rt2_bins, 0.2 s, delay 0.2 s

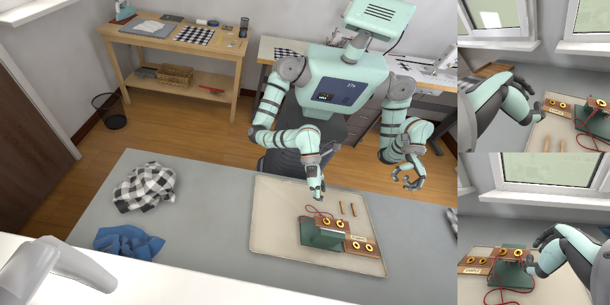R 564 -70 964, 21 62 -76, 95 -32 0, 9, tips 15 24 91, 14 55 91, 5 37 62. L 486 187 997, 43 -48 -76, -74 -67 0, 9, tips 15 -24 90, 15 -55 91, 5 -36 62. Base. Camera 959 -380 1558, -65 -4 -76, -16 98 9

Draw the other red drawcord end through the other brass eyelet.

0 110 99 136 129 128 103 224 128 128 128 128 128 128 128 128 128 128 128 128 128 128 128 225 128 128 128 128 128 128 128 128 128 128 128 128
